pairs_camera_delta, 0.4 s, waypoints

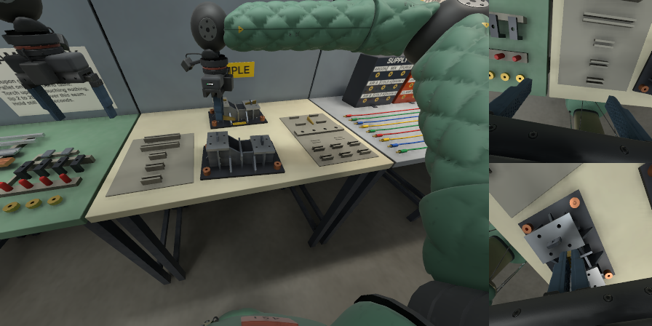R -77 -150 509, 0 75 67, 12 -66 74, 5. L -386 -120 394, 0 74 67, 99 -7 8, 110. Camera 390, 0 -74 -67

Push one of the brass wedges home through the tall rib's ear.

R: position x=-68 y=+31 z=-2 rotation rx=-0.1 ry=+1.7 rz=+1.7 grip=-4 | L: position x=+0 y=+0 z=+0
